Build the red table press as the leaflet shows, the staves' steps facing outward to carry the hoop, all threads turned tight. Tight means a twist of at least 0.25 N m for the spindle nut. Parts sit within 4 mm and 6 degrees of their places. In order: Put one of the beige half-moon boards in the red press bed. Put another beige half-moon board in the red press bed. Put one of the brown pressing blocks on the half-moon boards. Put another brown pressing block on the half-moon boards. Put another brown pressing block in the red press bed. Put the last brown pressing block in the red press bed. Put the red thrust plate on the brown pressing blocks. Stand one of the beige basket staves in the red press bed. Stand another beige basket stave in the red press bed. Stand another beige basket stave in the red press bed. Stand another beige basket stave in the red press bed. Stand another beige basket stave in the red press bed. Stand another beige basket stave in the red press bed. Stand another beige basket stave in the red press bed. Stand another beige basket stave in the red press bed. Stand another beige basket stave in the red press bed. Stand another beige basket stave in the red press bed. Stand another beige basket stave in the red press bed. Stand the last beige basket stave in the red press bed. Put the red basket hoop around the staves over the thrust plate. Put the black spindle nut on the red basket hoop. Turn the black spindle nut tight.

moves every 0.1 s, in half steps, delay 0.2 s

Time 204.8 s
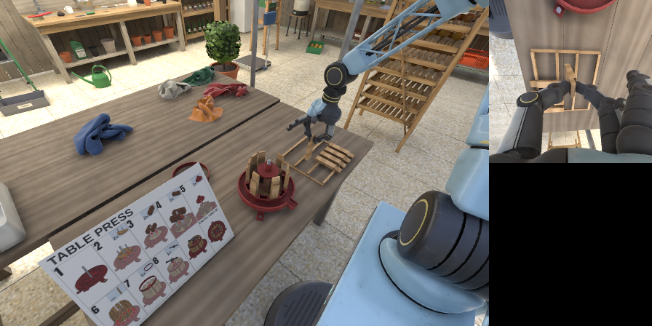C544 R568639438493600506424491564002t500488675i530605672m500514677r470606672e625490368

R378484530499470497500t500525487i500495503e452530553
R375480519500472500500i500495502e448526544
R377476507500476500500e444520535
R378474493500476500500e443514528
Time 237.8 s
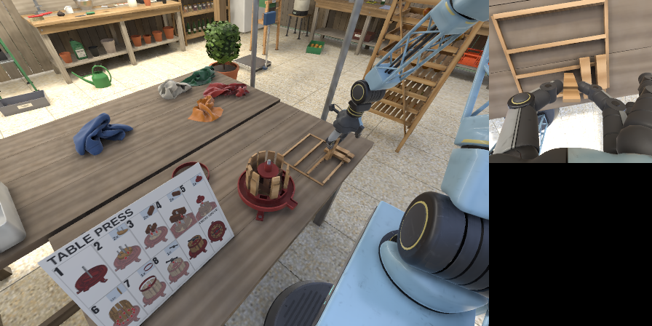C544 R604656447496599514582495558025t500474676i530620660m500523678r470620661e622493373

R501514498489500491500
R500516500
R500514500
R500508500
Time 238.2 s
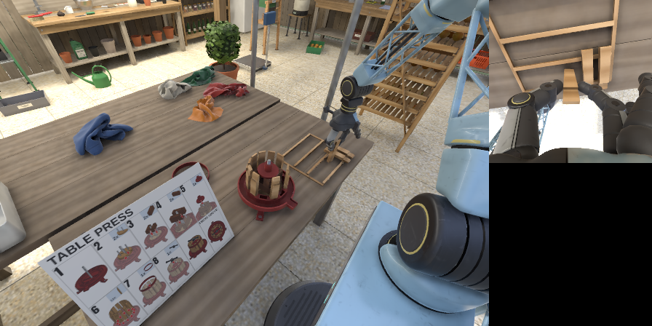C544 R604658447503600502581496558025t500475676i530620660m500523678r470620661e617496378

R501504498
hold
hold
hold
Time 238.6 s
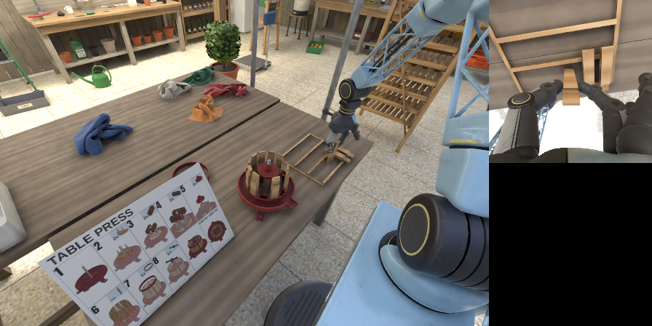C544 R604660447504600502581496558025t500475676i530620660m500523678r470620661e617497379

Rm500499500
Rt500501500m500499500
Rt500499500m500501500
hold
Rt500498500m500502500
Rt500498500m500502500
Rt500495500i500501499m500505500r500501499
Ri500503498r500503498
Ri500504497r500504497
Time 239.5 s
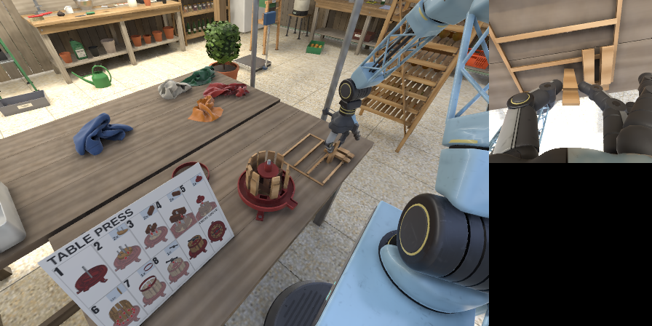C544 R604660447504600502581496558029t500473676i530620660m500525678r470620661e617497379

hold
R500496500500488500500m500501500r500501499e512500495
R500486500501466498500i500501499
R502482497503440499500
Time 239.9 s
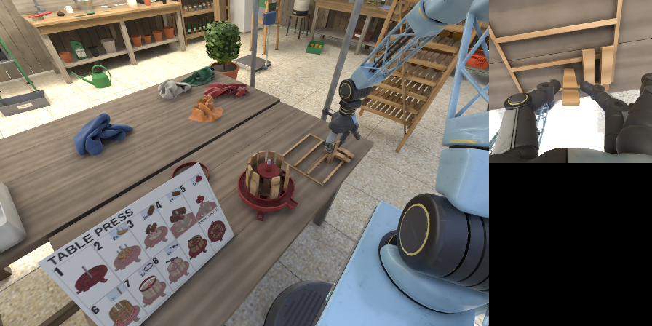C544 R604660447504600502581496559037t500469676i530624658m500529678r470624658e618497379

R500484496503416499500r500502498e548496479
R503490495504406497500e560502479
R505492496505406498500r500503497
R503492495504408500500
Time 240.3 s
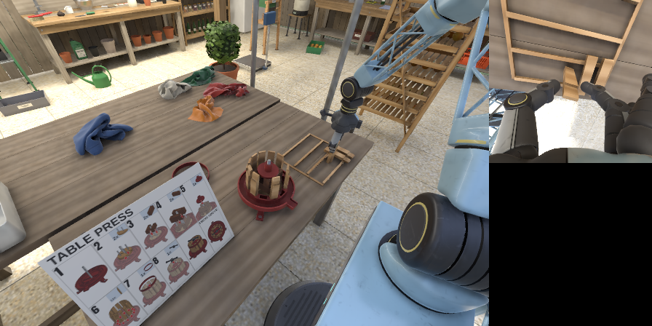C544 R605656446503600506541493591037t500469676i530624657m500529678r470622659e627496374

R503492495504412500500
R504494497503416502500e579524478
R504496497503428502500
R504496497503446504500
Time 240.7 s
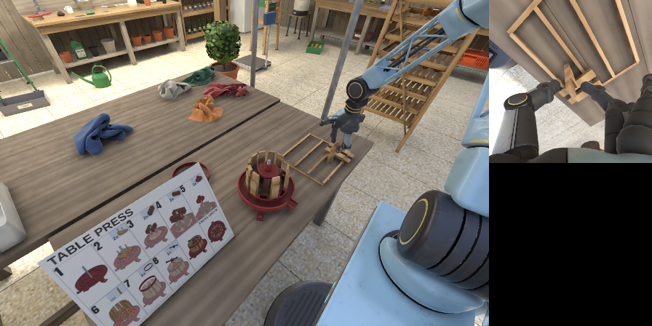C544 R605655445498599510474490596037t500469676i530624657m500529678r470622659e641499370

R499498497501466503500
R500498500500486500500
R500500500500496500500
hold
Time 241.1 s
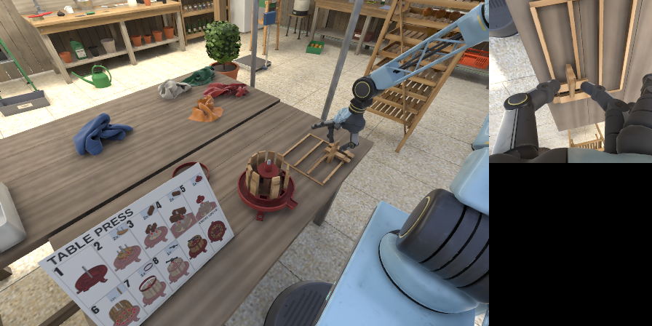C544 R606654445493599510442488580037t500469676i530624657m500529678r470622659e649502367

hold
hold
hold
hold
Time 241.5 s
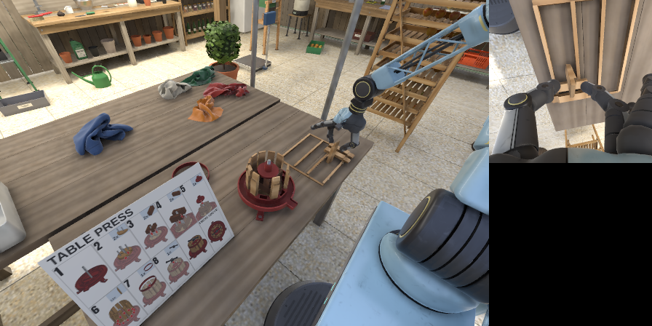C544 R606654445493599510441488580037t500469676i530624657m500529678r470622659e649502367

hold
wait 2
R501500503t500502500m500497500r500503498
R500500504500502500500t500505500m500495500
R500500504t500505500m500495500
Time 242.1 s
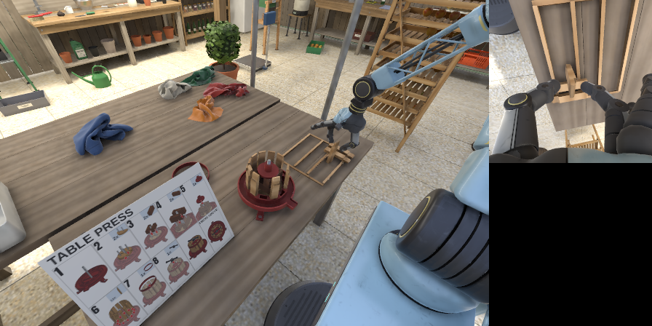C544 R606654445493599510441488580037t500469676i530624657m500529678r470623659e649502367

Rt500505500m500495500
Rt500505500m500495500
Rt500505500m500495500
Rt500505500m500494500
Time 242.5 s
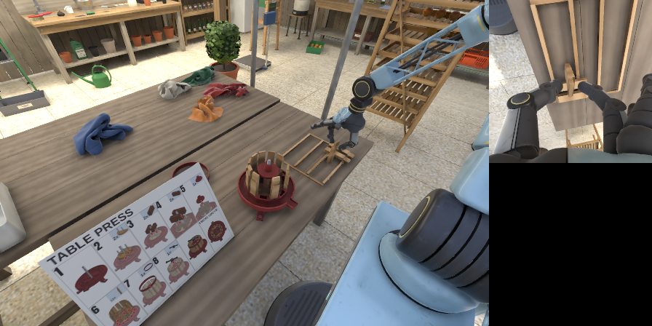C544 R606654446493599510442488580025t500475676i530624657m500523678r470624657e649502368

Rt500505500m500494500
Rt500505500m500494500
Rt500505500m500494500
Rt500505500m500494500
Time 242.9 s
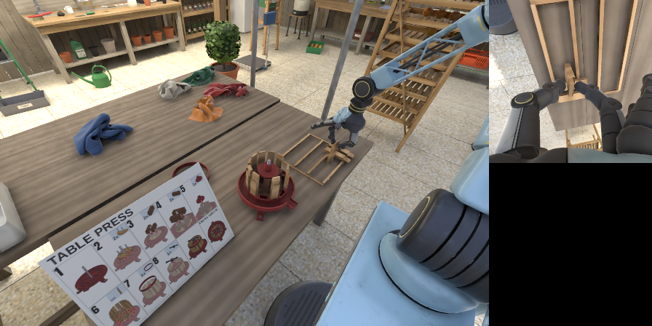C544 R606654446493599510442488580012t500480676i530624657m500516678r470625657e649502368

Rt500505500m500494500
Rt500504498i500500501m500493497r500499501
R500496500t500514493i500496504m500477488r500494505
R500484500t500523488i500493506m500464478r500493506
R497468496500498500500t500526486i500493506m500461475r500492506e505488482
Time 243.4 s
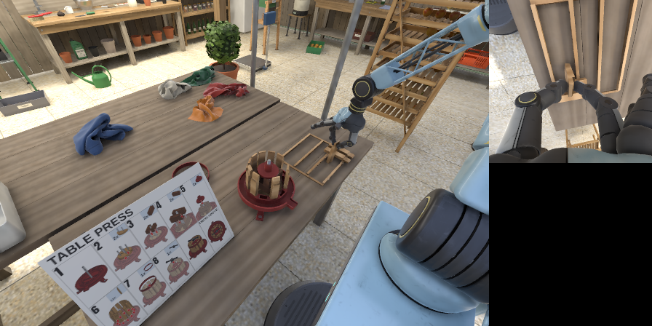C544 R606654446493599510442488580005t500484676i530625657m500512679r470624657e649502367

R487458481498490499500t500526486i500492506m500461475r500492506e502480471
R474452460495480497500i500492506r500492506e494470467
R456448436494466494500t500525487i500492506r500492505e488462461
R439446417493454492500i500492505r500492505e481460460
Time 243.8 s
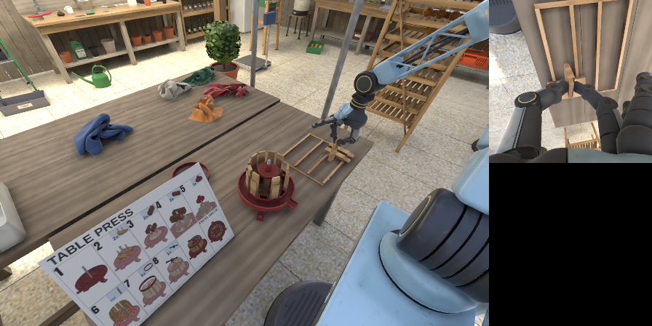C544 R604647443493599509438489577002t500485675i530616664m500511678r470614665e649498362

R428450411493444492500i500492505r500492505
R422452415493436492500i500492505r500492505
R417452419494428494500i500492504r500492504e483474472
R412450420496424495500r500493504e493482475
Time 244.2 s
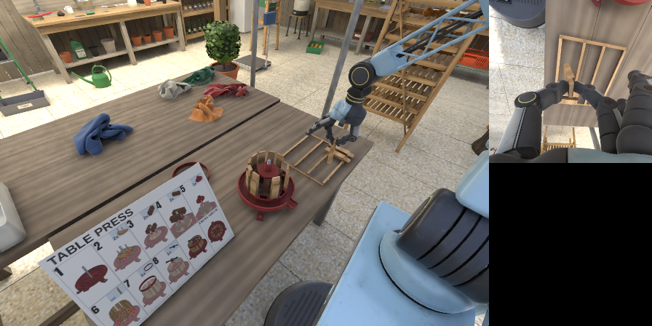C544 R590635425497600503413496550002t500486675i530606671m500511678r470605671e643488353

R411450422497422498500i500496502r500494503e497488480
R412452420498420499500i500496502e503492483
R420454414497422501500e508494482
R429458405497428501500e514498480
